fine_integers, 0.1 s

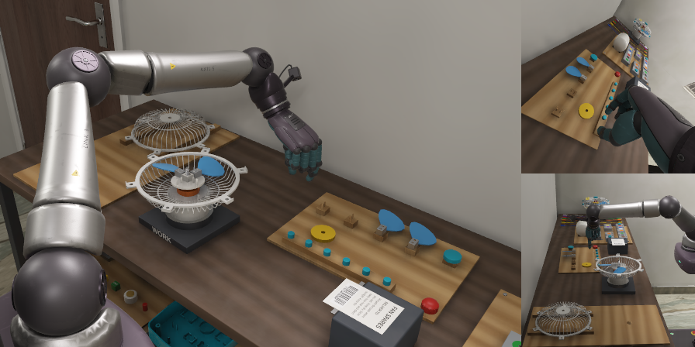R 628 17 153, 3 -1 -100, 2 -100 1, 15, tips 15 26 125, 15 68 126, 6 43 74, -10 40 66, -22 39 59. Base. Camera -205 -542 751, 67 53 -52, 64 -77 3
62816,1709,15315,31330,255,394,1453,1490,2609,12474,1479,6807,12598,637,4319,7399,-996,4030,6612,-2156,3950,5932,0,0,0

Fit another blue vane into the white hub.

66222,-4304,13528,31302,278,319,1410,1457,2554,12479,1459,6765,12593,631,4322,7413,-997,4033,6627,-2137,3950,5935,6,17,1
